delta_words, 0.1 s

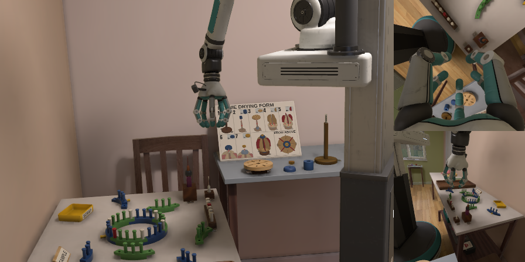R 39 371 1784, -3 97 -25, 4 25 97, 55, tips 0 -39 146, 32 -10 147, 20 28 147, -20 28 147, -32 -10 147. Base. Camera 1339, -1 22 98, 100 5 0

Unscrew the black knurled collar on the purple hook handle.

R left 51 up 7 near 3 tipaway 8 cw 2 tipright 2 close 6t500505500i498500500m498498500r501498500l501500500 B500500500
